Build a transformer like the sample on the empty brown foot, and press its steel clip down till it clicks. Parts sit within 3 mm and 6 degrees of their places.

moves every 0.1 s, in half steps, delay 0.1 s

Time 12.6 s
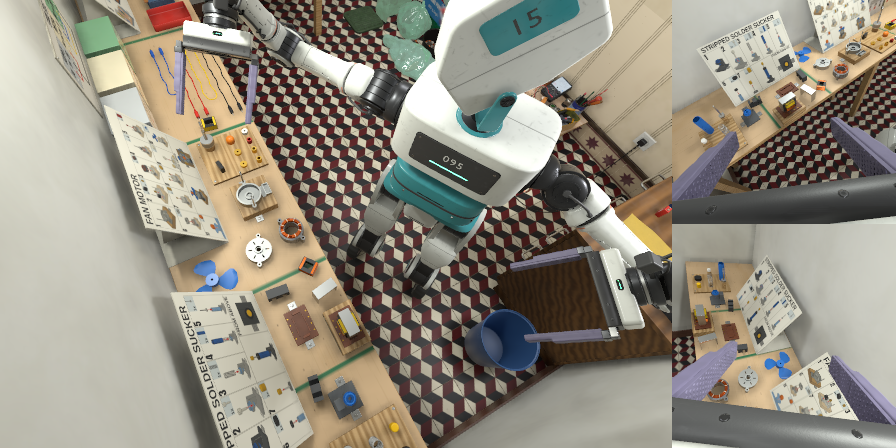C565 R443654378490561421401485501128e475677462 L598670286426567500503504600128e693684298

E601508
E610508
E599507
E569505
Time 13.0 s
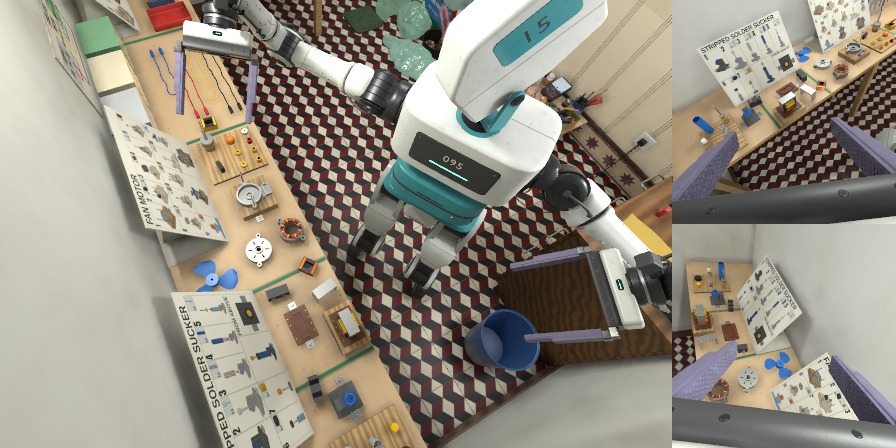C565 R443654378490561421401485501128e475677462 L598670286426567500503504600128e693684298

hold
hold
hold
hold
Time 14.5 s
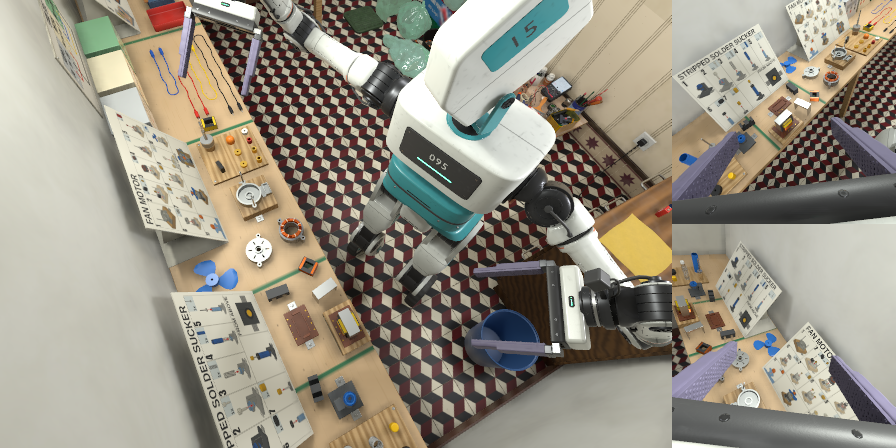C565 R439654404475561425403485521128e487677480 L573670283427567514522504597128e668683276

R502500501 B504500479
R501500498 L502500501
hold
R501500498 L503500499
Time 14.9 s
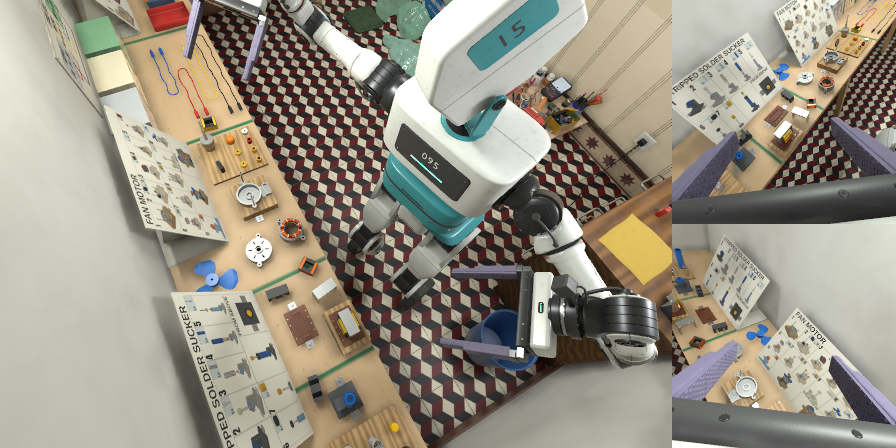C565 R439654415469560427405485528128e493677487 L563670283429567520530503595128e658684269

hold
hold
hold
L482506490508498501500
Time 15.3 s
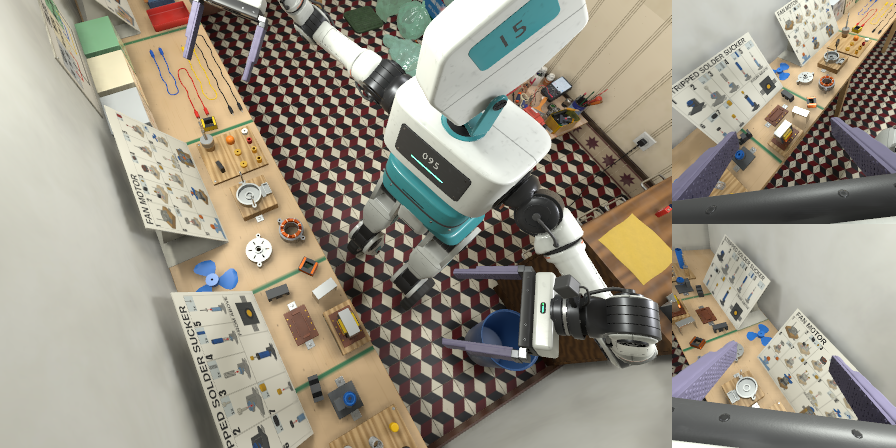C565 R439654414469561427405485528128e493677486 L564670283428567520530503595128e658684269

L463514479517494499500
L443524469525490500500
L428530464530488499493
L421538466530488497500e437530479
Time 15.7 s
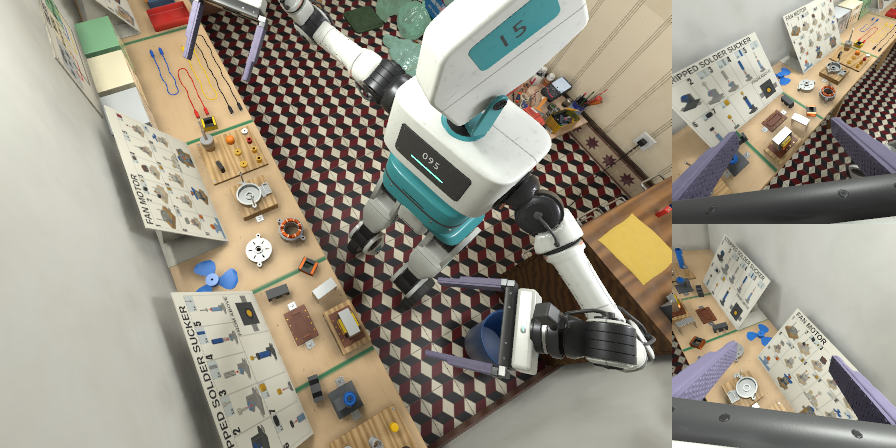C565 R439654414469561427405485528128e493677486 L554674278428564526524489596128e656684268

L418546469527488494487
L418556473524488491500
L421560476520488490482
L426566482517488487500
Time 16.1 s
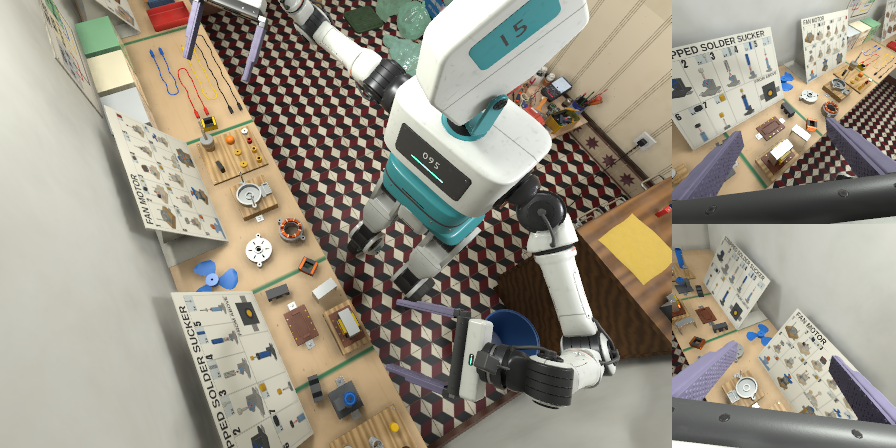C565 R439654414469561427405485528128e493677486 L537685272429563533515468593110e642690264

L427570486513488485494
L430574490509488484500
L434578491506488483495
L438582490502488482500
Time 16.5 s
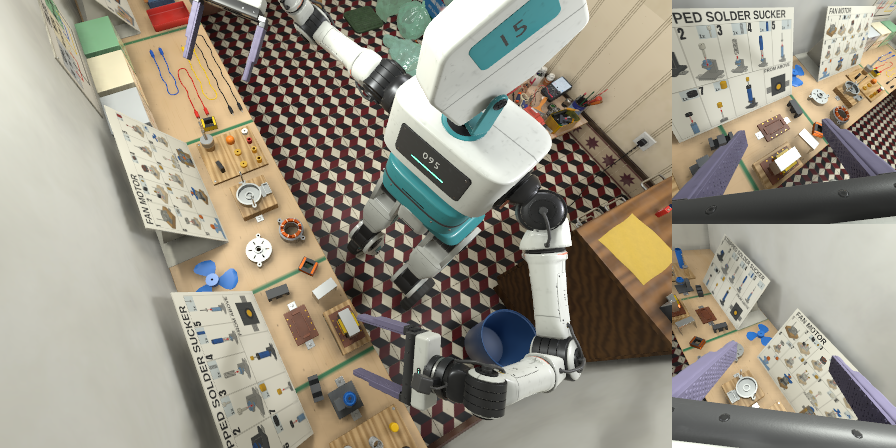C565 R439654414469561427405485528128e493677486 L521701269435568534503458591099e627695263

L442584489498490480494
L447588489496490480500
L452590486492488480496
L459592478486488479500
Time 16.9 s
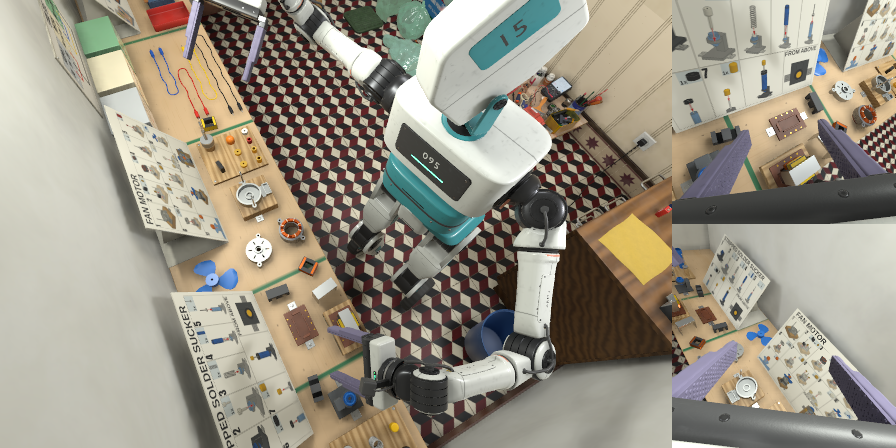C565 R439654414469561427405485528128e493677486 L508720267444578528490459591089e614698264

L466592470480488477500
L471588461476488477500
L480580453473490479500
L488564446472490482500
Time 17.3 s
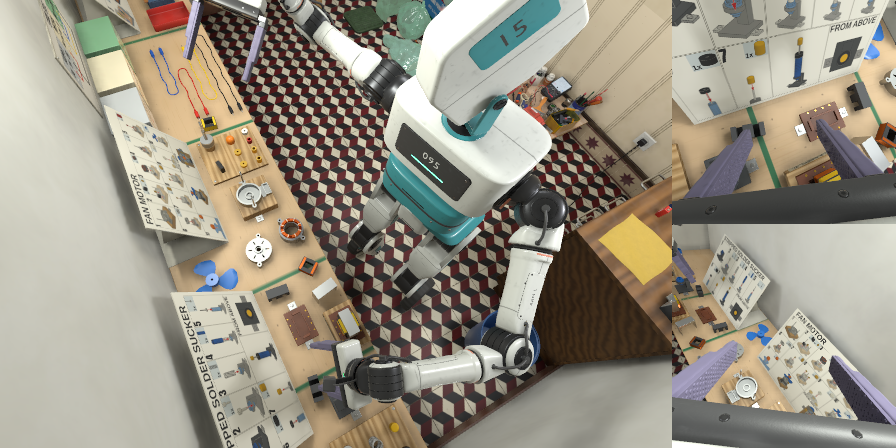C565 R439654414469561427405485528128e493677486 L501740259457589512476476594089e603699266

L494552441471492486500
L495536450477494488500
L497524465484496492500
L499512483491498497500
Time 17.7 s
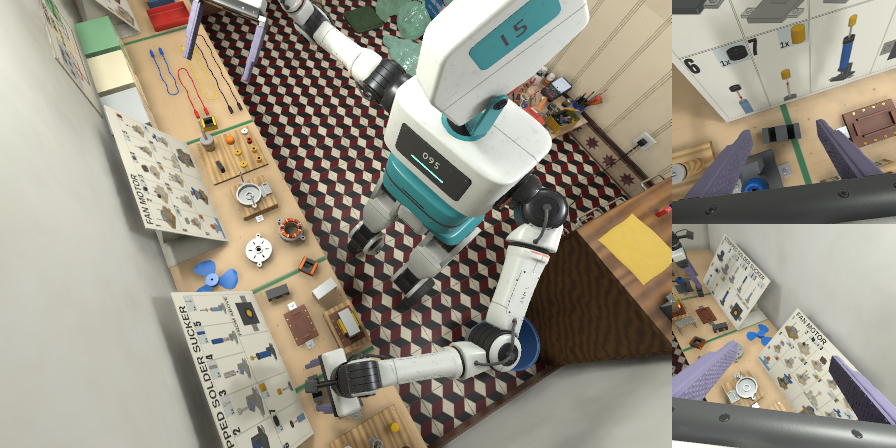C565 R439654414469561427405485528128e493677486 L500750248466594493470497595089e596698268

L502504494496498499500
L500498500
hold
hold
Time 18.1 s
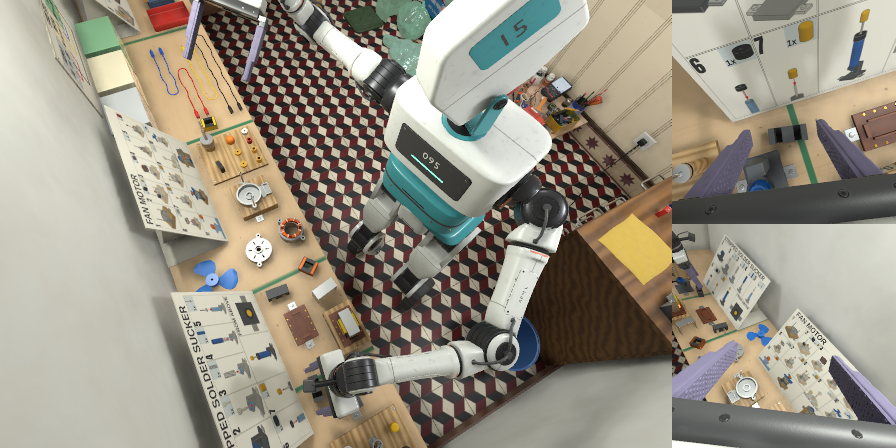C565 R439654414469561427405485528128e493677486 L500751246467594490469500595089e595698268

hold
L499524504
L500548506
L502556507
L499550502
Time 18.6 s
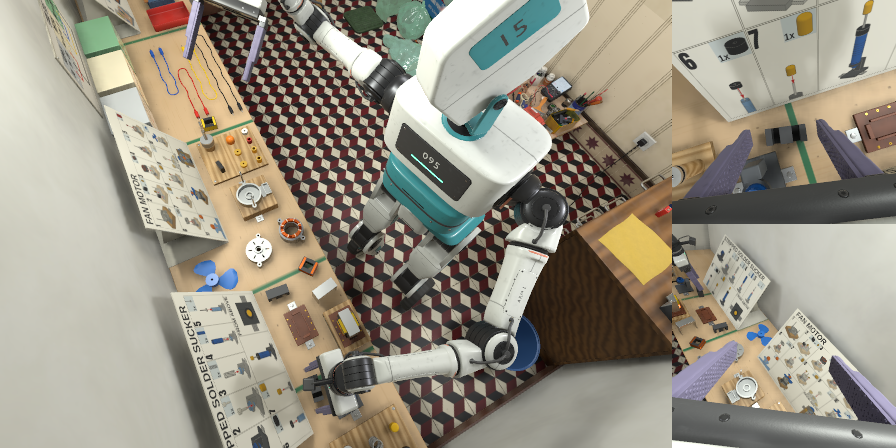C565 R439654414469561427405485528128e493677486 L500756247468594490469500595089e595700269

L500542500
L500534500
L500520500
hold
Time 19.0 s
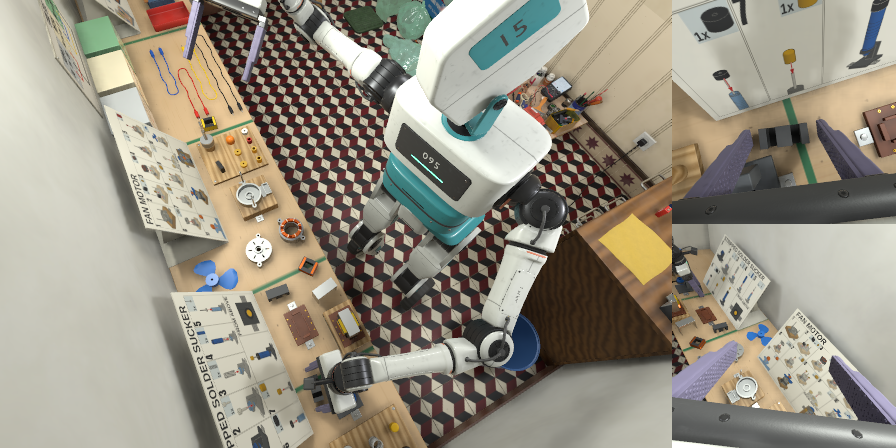C565 R439654414469561427405485528128e493677486 L500766247467594490469500595089e595703271

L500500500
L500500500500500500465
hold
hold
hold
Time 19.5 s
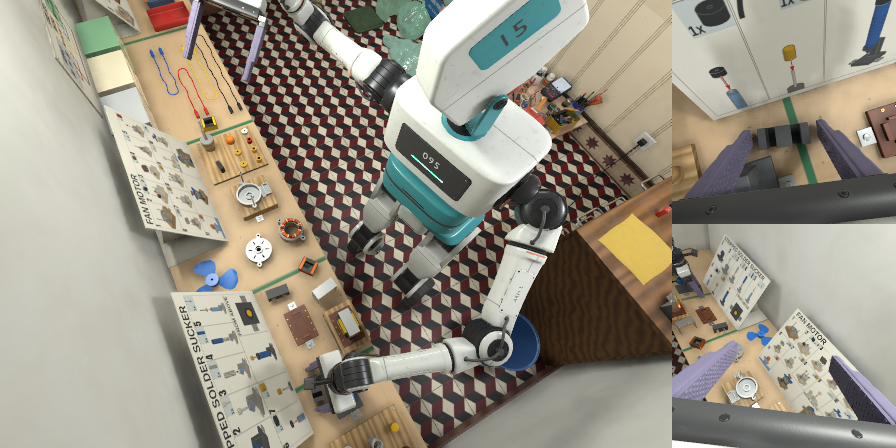C565 R439654414469561427405485528128e493677486 L500767247467594490469500595089e595704271

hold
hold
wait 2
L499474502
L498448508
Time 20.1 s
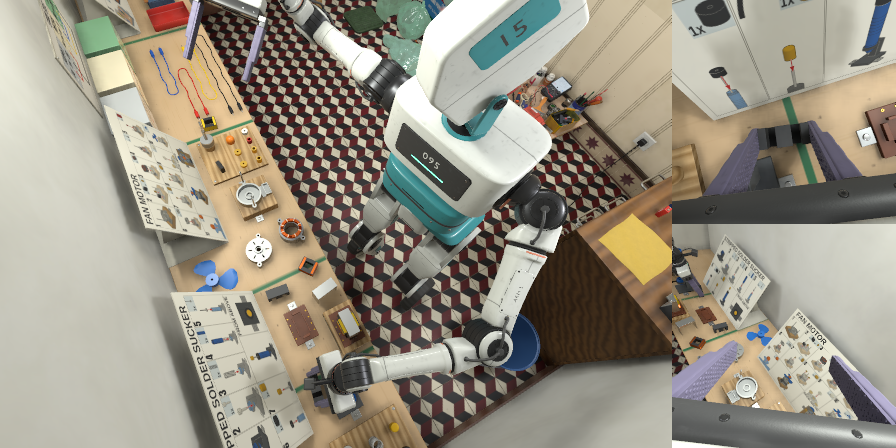C565 R439654414469561427405485528128e493677486 L500766248468594490469500595064e595704271

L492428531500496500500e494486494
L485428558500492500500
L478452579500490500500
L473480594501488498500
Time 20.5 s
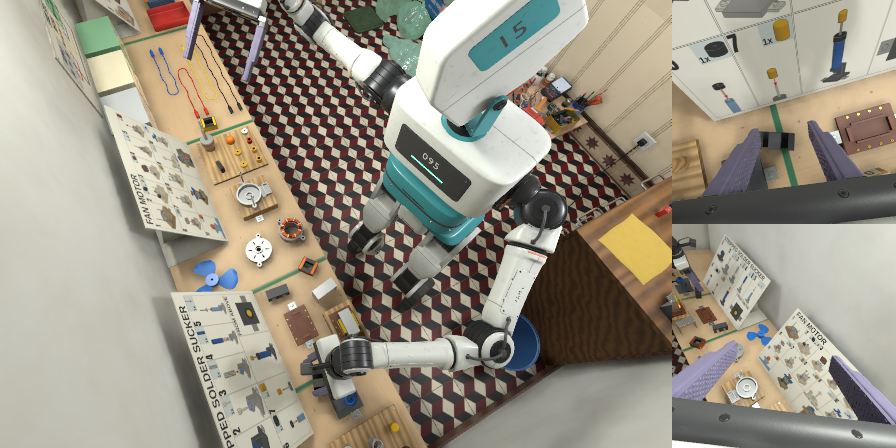C565 R439654414469561427405485528128e493677486 L497751257467594488465500594059e594701270

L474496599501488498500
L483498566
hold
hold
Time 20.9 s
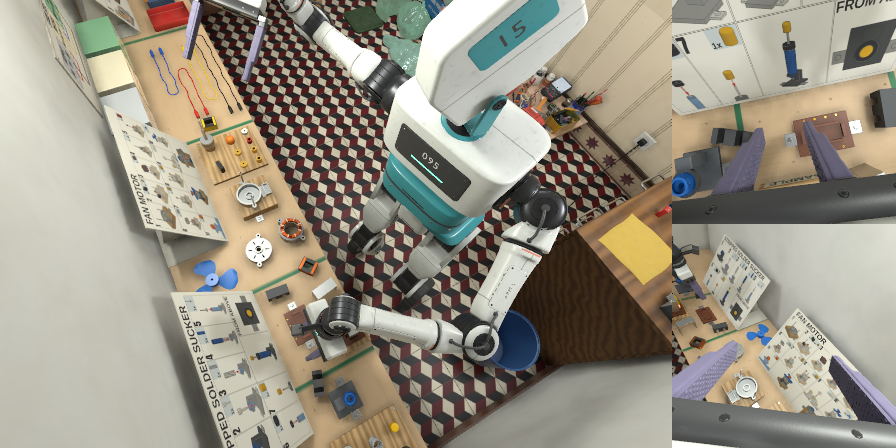C565 R439654414469561427405485528128e493677486 L493750273469594486459500591054e587702274

hold
hold
L510502476501508498535
L520506446501518498500
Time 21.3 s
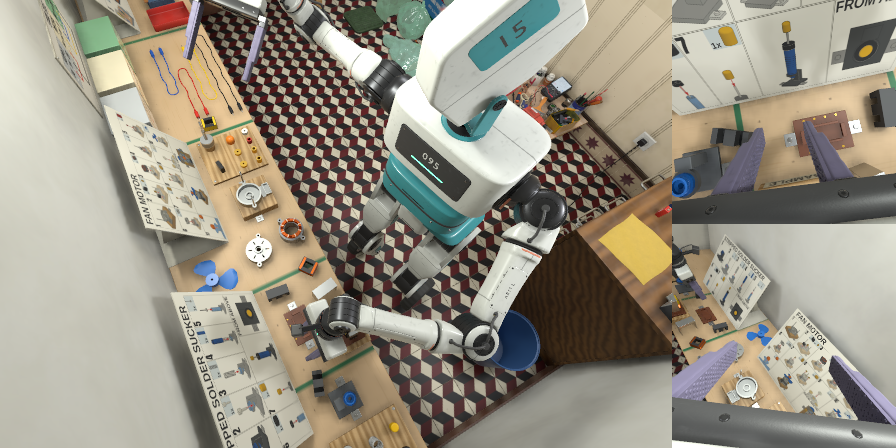C565 R439654414469561427405485528128e493677486 L493750273469594487460500592054e587702274

L529506423501526498500
L533506414501530496500
L529508425501526496500
L521510448501520498500
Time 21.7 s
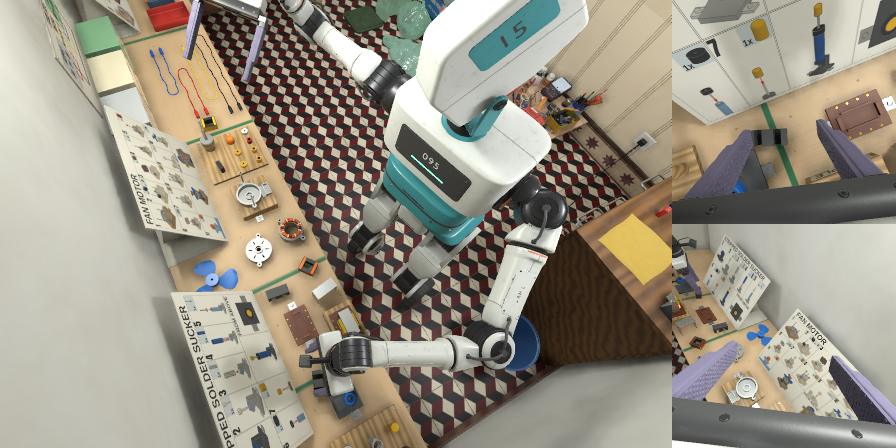C565 R439654414469561427405485528128e493677486 L499752256469595493479500598089e593699269

L511506474
hold
hold
L500522500
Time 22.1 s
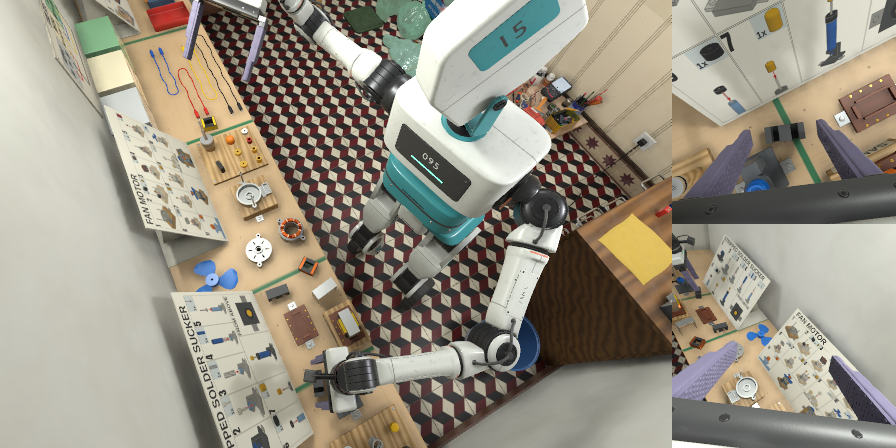C565 R439654414469561427405485528128e493677486 L501753251469595496485500599089e595698268

L501542498
L500548500
L499544502
L500540500
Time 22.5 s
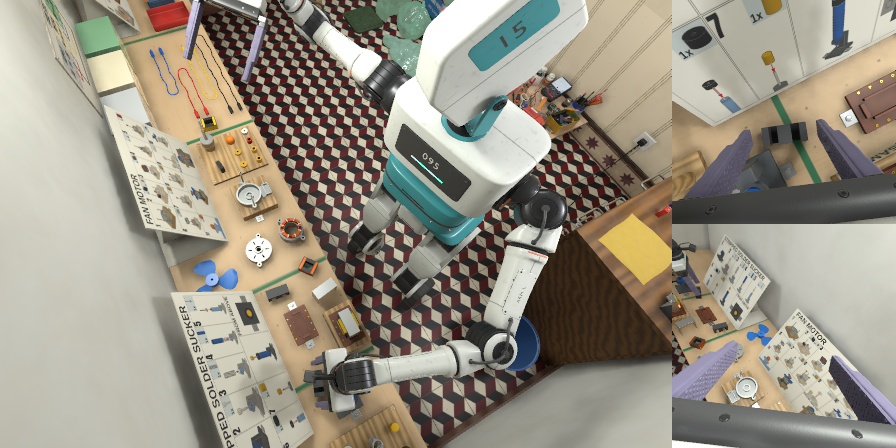C565 R439654414469561427405485528128e493677486 L501761251469595495485500599089e595701269

L500532500
L500518500
hold
hold
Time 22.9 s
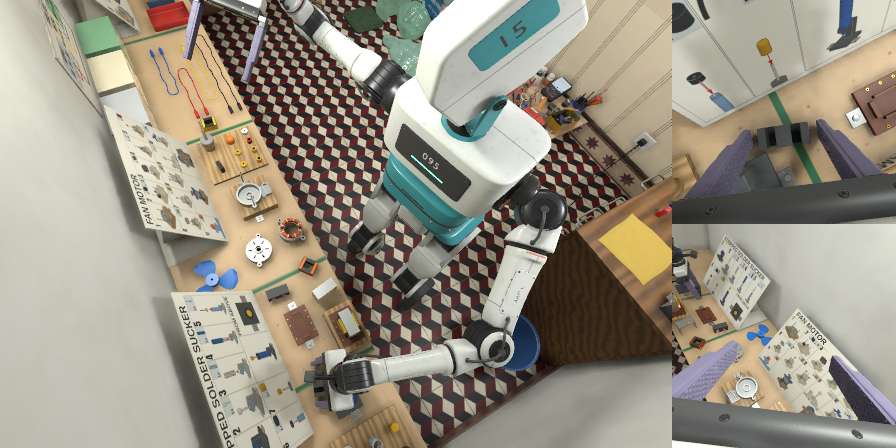C565 R439654414469561427405485528128e493677486 L501767251469595495485500599089e595703270

L500500500500498500465
hold
hold
hold
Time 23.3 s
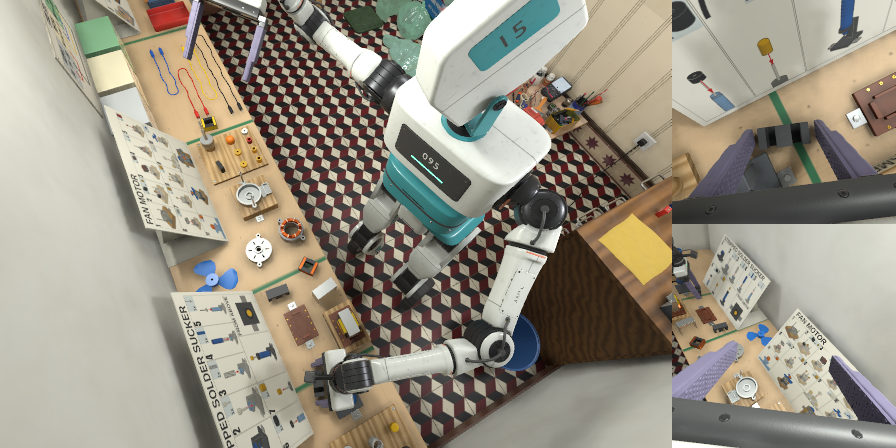C565 R439654414469561427405485528128e493677486 L501767251469595495484500599072e595703270

hold
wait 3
L499474502
L498448508500498500500
L489430526500492500500
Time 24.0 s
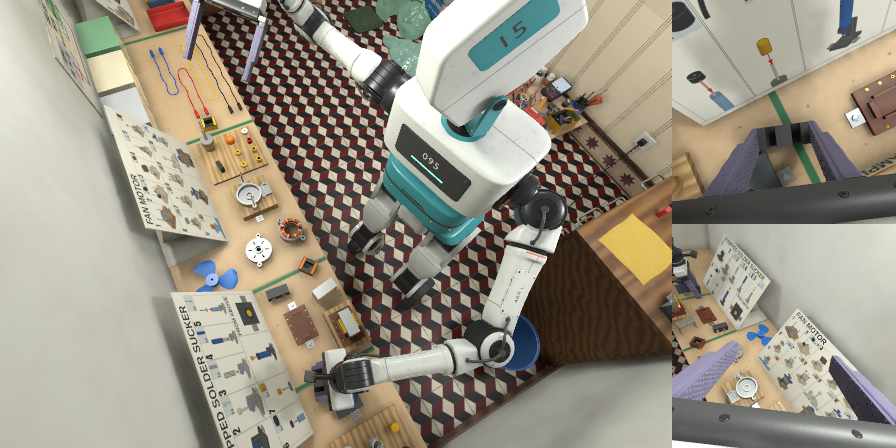C565 R439654414469561427405485528128e493677486 L502767251470595495484500599064e596703270

L483428551500484500500
L476448574500480500500
L471476587500480500500
L469494595500480500500
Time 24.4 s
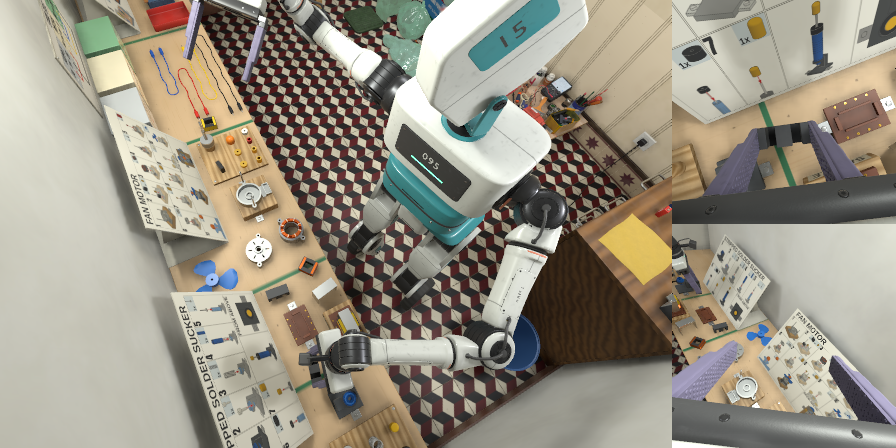C565 R439654414469561427405485528128e493677486 L498751261470595492474500597064e592699270

L468500597500480500500e451518534
L470514591502480501500
L473528582502482501500
L483538553500488500500
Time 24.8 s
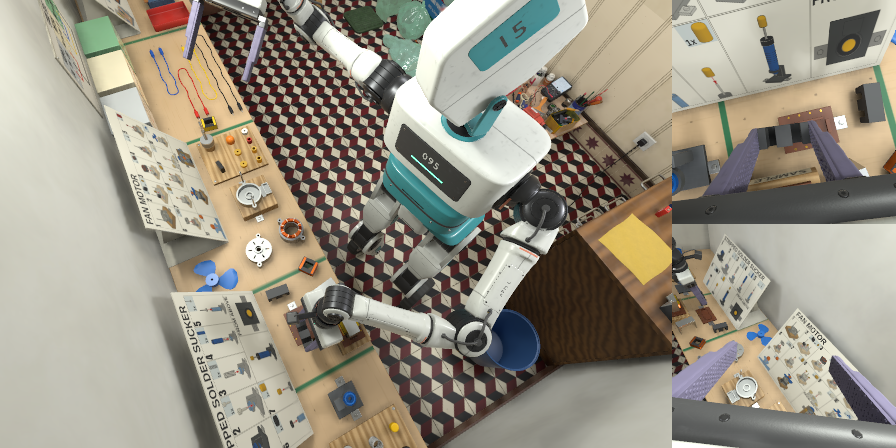C565 R439654414469561427405485528128e493677486 L492751280472595487461501592064e583703277

L493540523
L498526506
hold
hold
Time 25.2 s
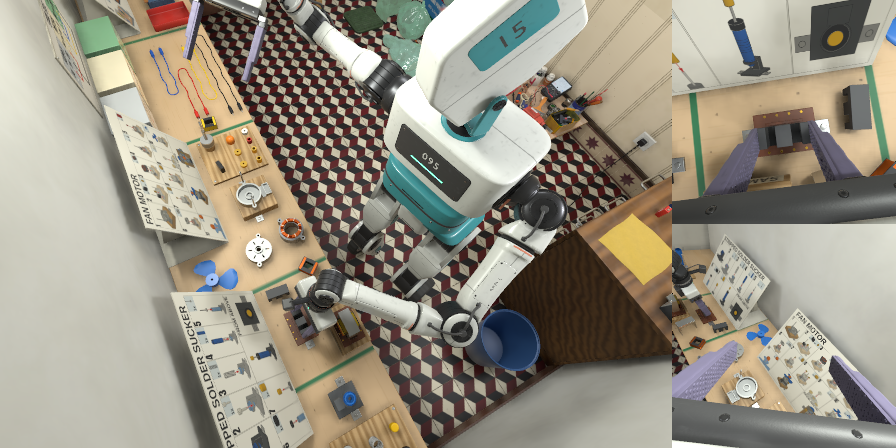C565 R439654414469561427405485528128e493677486 L489760290473595485454500589064e579707281

hold
L501504498500498500500
L499508497
L498510499
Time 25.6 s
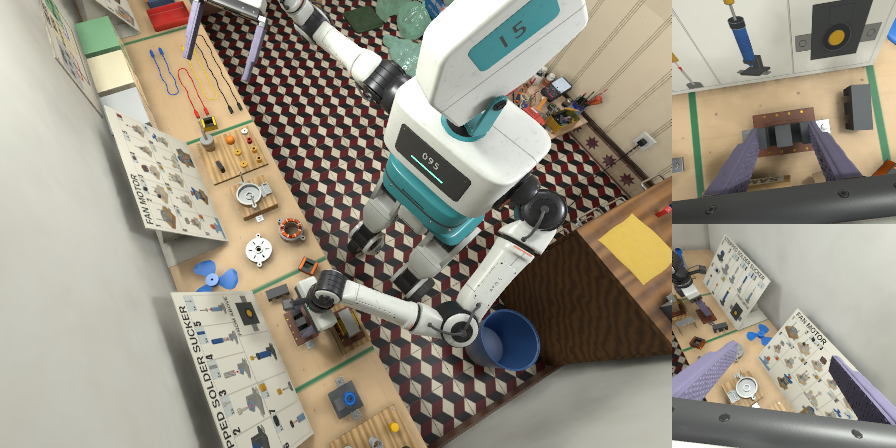C565 R439654414469561427405485528128e493677486 L489760289473595485453500588064e579707281

L497510501
L500508500
L500506500
L500508500
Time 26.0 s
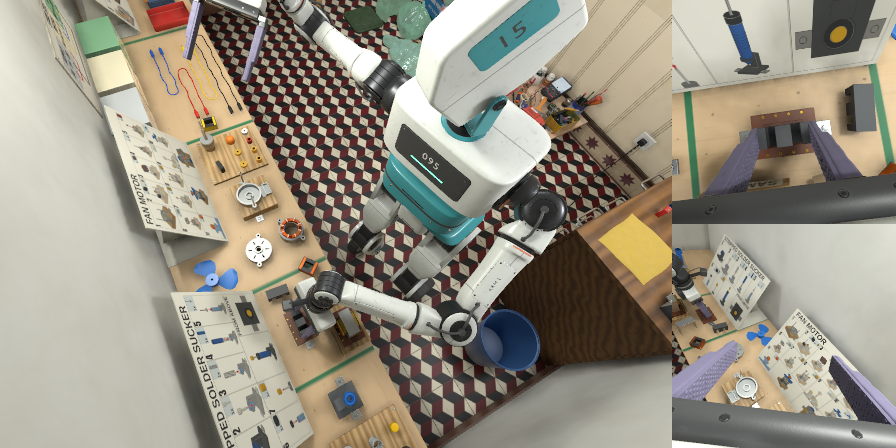C565 R439654414469561427405485528128e493677486 L488763289473595485453500588064e579708282

L500510500
L500508500
L500504500
hold
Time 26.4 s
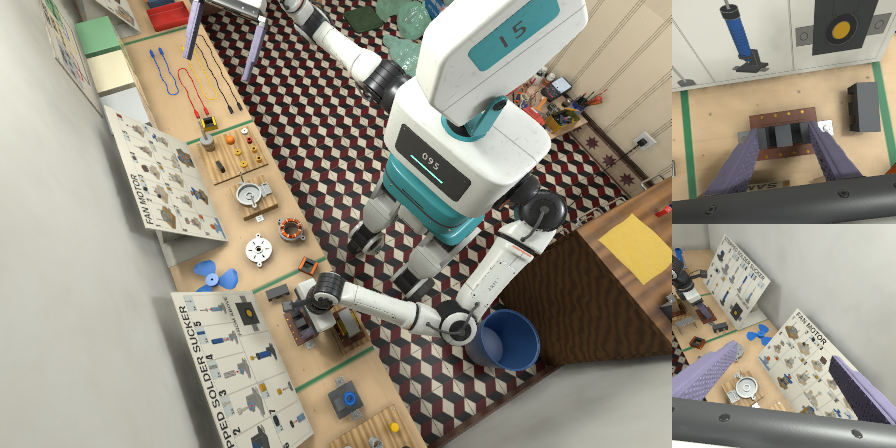C565 R439654414469561427405485528128e493677486 L488765289473595485453500588064e580708282

hold
L500500500500500500512
hold
hold
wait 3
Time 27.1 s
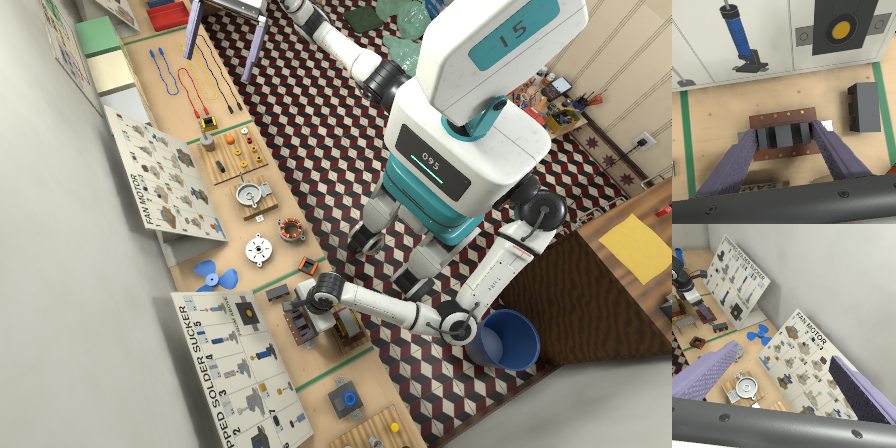C565 R439654414469561427405485528128e493677486 L488765289473595485453500588076e580708282

hold
hold
R502520482503500499482 L500476500
R503542459505502497460 L503450497
R504560442508504496460 L517434480499500502500
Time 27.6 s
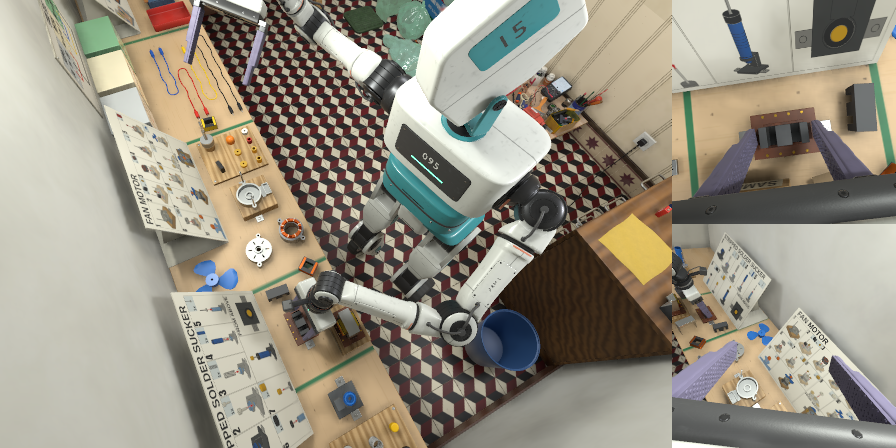C565 R440657411469562428405485528127e493678486 L488761289472595485454500589076e579708282

R505566439508504494468 L531434468
R505544460 L523458476499500502500
Re496510494 L506486494
Re490516491
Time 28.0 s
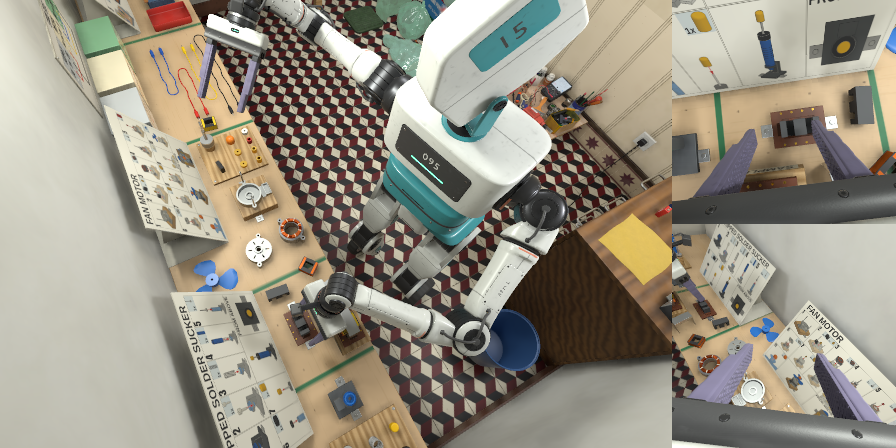C565 R440668401469566431405487529085e493679487 L493750285471594485453500589076e583703277

Re490514491 L500502500
Re489512488
Re489512488
Re489514488
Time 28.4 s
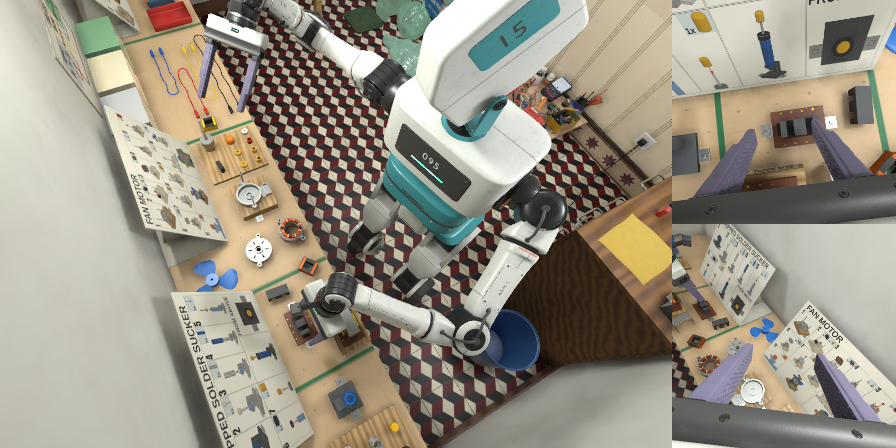C565 R440668401469566431405487529085e491682484 L493750285471595485454500589076e583703277

Re488514486
R500500500e488514486
Re487516483
Re487516483
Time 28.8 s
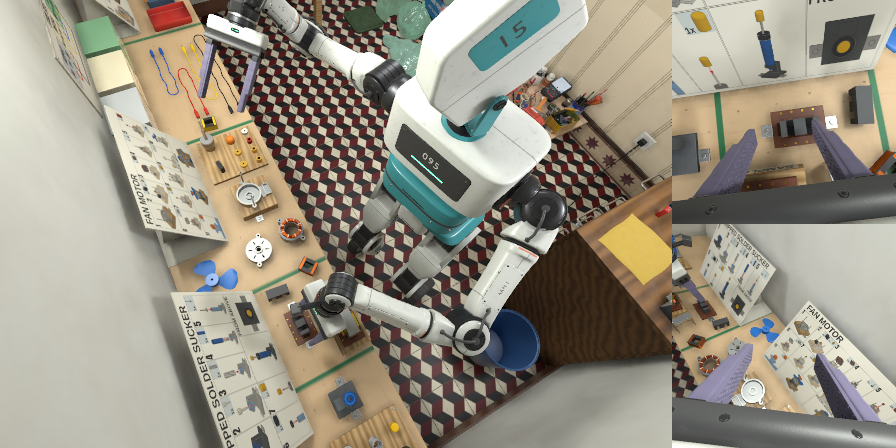C565 R440668401470566431405487529085e489685481 L493750285471595485453500589076e583703277

Re485514480
Re484516478
Re482516473
R502516486503500499489e487520477 L513492487499500502500
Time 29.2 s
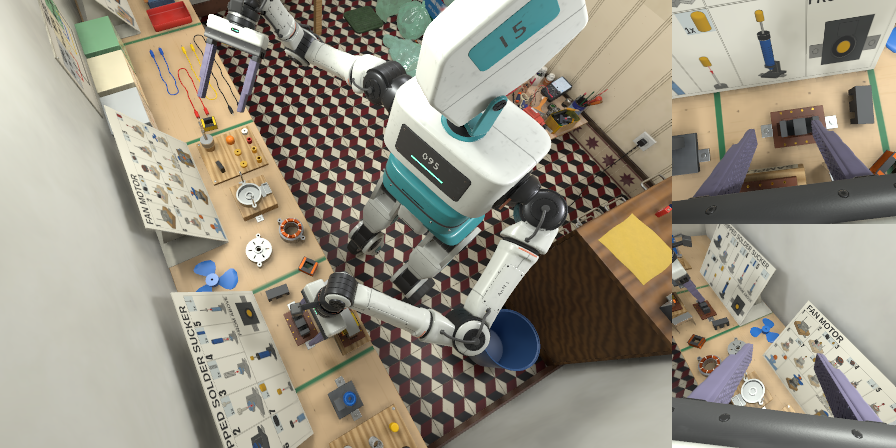C565 R440668401470566431405487529085e485689477 L493750285471595485453500589076e583703277

R508548456506502496500e496522486 L538474460499500504500
R515570435508504494500 L561470436498500506500
R521576429508504494500 L571482426498500506500
R523578430508504494500 L571494424496500505500
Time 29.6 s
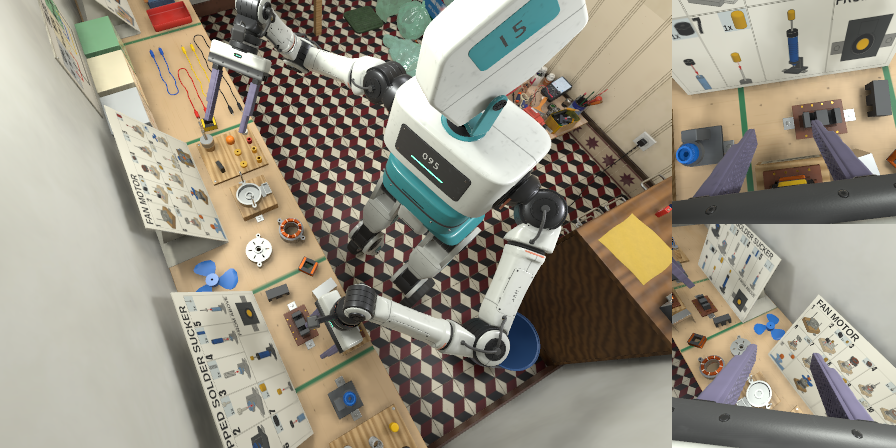C565 R443680391470570435405489531074e484693473 L503745274468593483453500588076e592702271

R524578432508502494500 L571496424496500505500
R528578433506502494500 L573494425496498505500
R534576435506504494500 L571486426496498505500
R538576437508504494500e483482488 L562480434498500506500
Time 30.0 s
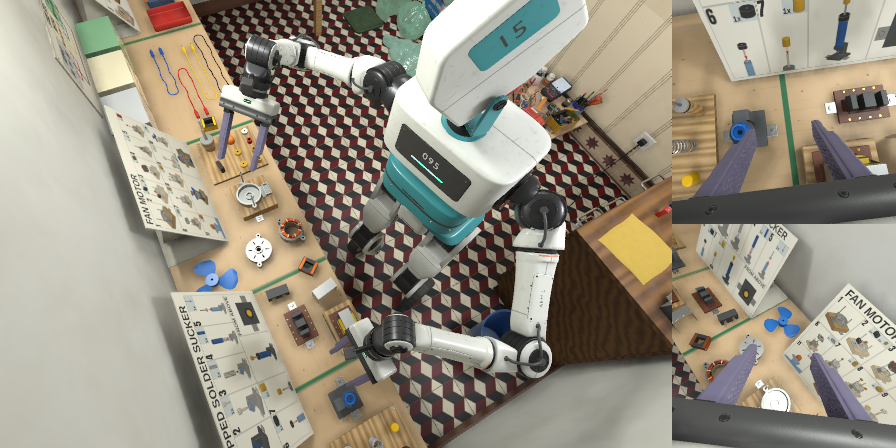C565 R448697375472575440406491532074e484692474 L519744258464591480453500588076e613701265

R540576437508504494500e475508467 L548482450499500504500
R541574438507504492500e473530449 L530488468
R545574439507502492500 L513494485
R548574442508502494500 L503498497500500500500
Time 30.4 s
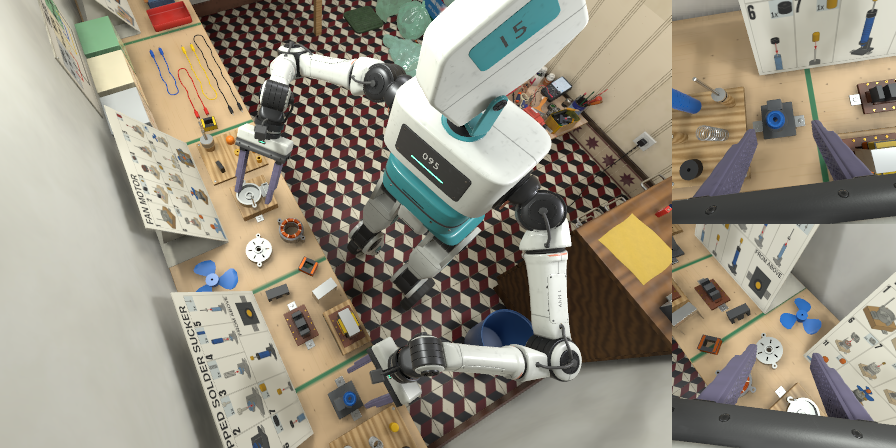C565 R457714362475581447407494535074e479693467 L528740248462590480453500588076e626697263

R554574444508504494500 L500500500
R557572447506504494500
R557572447506502494500
R561572450509504492500
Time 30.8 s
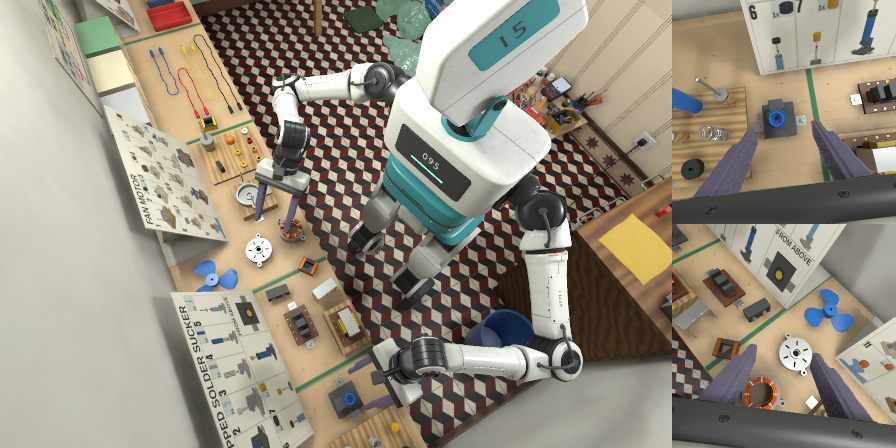C565 R469731349477585452407496537074e476705450 L528740248461590480453500588076e627697263

R564570452509504492500
R566568454508502494500
R567568457506504494500
R561560461506504494500
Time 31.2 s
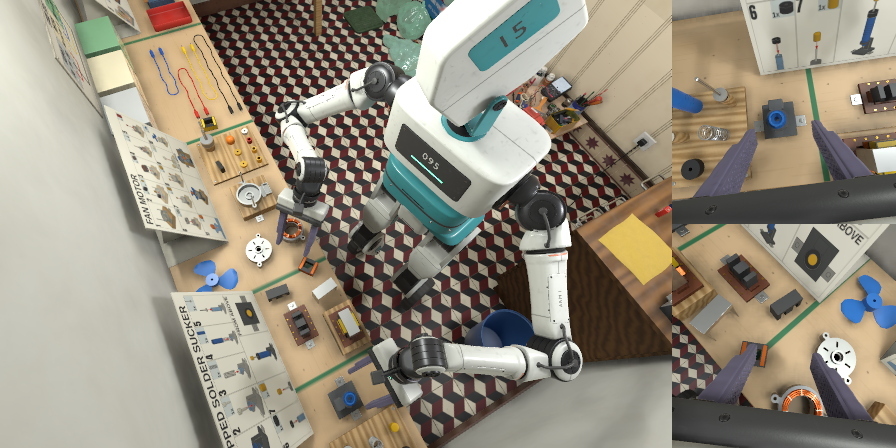C565 R484747338480589459408498539074e479716435 L528740248462590480453500588076e627697263

R548544469506502496500
R530528480503500497500
R513512494
hold
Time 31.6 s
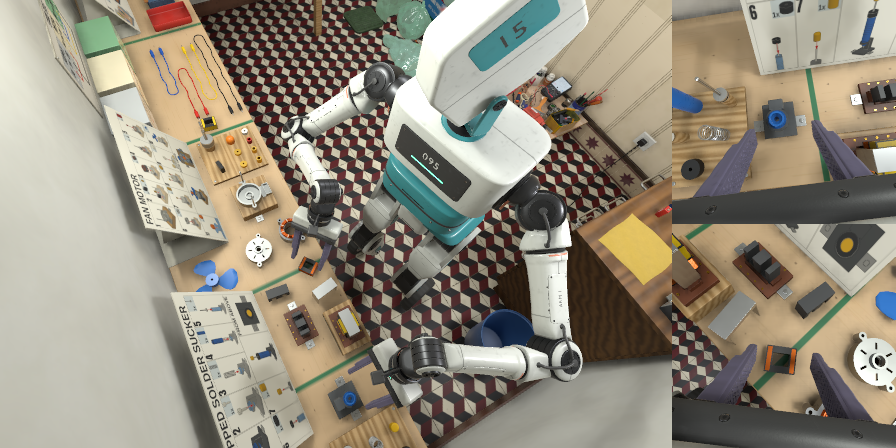C565 R492755333482591462409499541074e483723425 L528740248462590480453500588076e627697263

hold
hold
R500518500
R500536500
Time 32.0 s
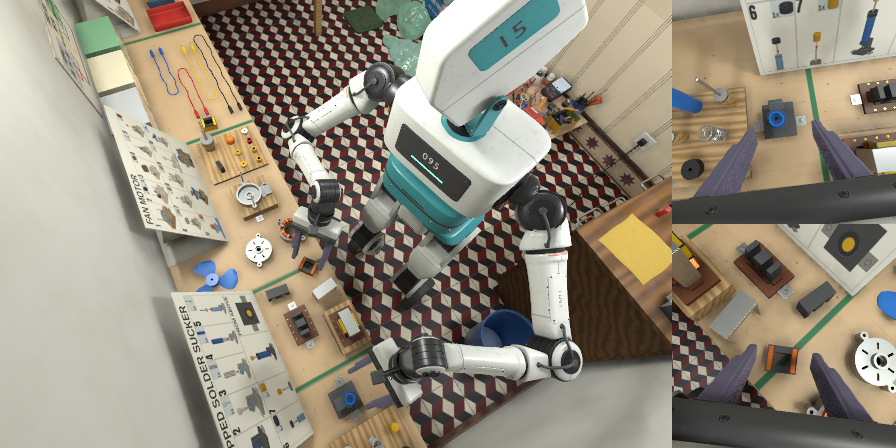C565 R493756333483591462409500540074e484723425 L528740248461590480453500588076e627697263

R500542500
R501540498
R500534500
R500528500
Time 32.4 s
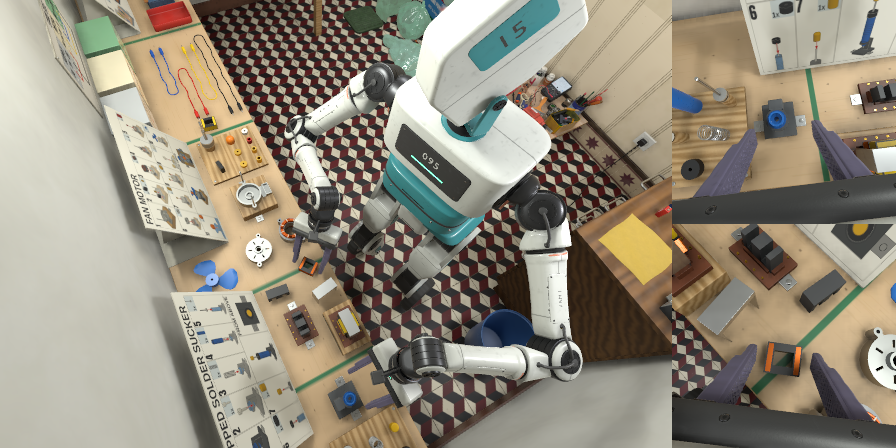C565 R493765333483591462409500540074e486725428 L528740248462590480453500588076e627697263

R502516501
hold
hold
R500500500500500500464
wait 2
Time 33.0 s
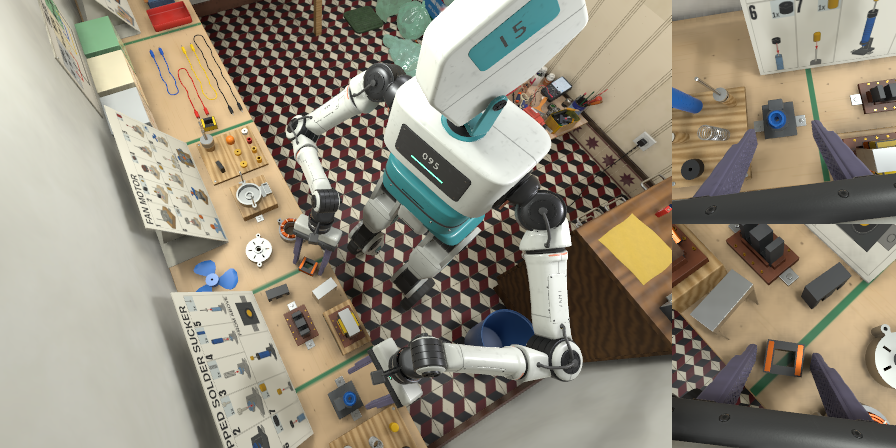C565 R493768333483591462409500540074e487726429 L528740248462590480453500588076e627697263

hold
hold
hold
hold
